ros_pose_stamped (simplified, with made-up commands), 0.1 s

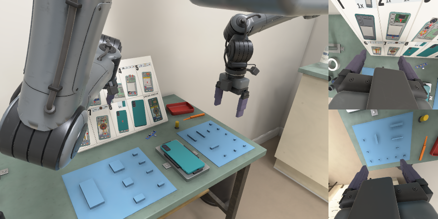R 236 -245 148, 1 0 -100, 100 0 1, 94. L 472 173 184, 43 13 -90, -11 -97 -20, 94. Base. Camera -221 378 521, 71 -52 -47, -57 -82 4
right_pose: {position: {x: 0.2359, y: -0.2453, z: 0.1481}, orientation: {x: 0.707, y: 0.707, z: 0.001, w: 0.003}}
right_gripper: {position: 0.0940}
left_pose: {position: {x: 0.4717, y: 0.1732, z: 0.1840}, orientation: {x: -0.970, y: 0.076, z: -0.213, w: 0.085}}
left_gripper: {position: 0.0940}
base: {forward: 0.0000, left: 0.0000, turn_left: 0.000}

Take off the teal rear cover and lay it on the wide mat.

right_pose: {position: {x: 0.2357, y: -0.2452, z: 0.1481}, orientation: {x: 0.707, y: 0.707, z: 0.001, w: 0.003}}
left_pose: {position: {x: 0.4371, y: 0.1376, z: 0.1708}, orientation: {x: -0.964, y: 0.101, z: -0.237, w: 0.069}}
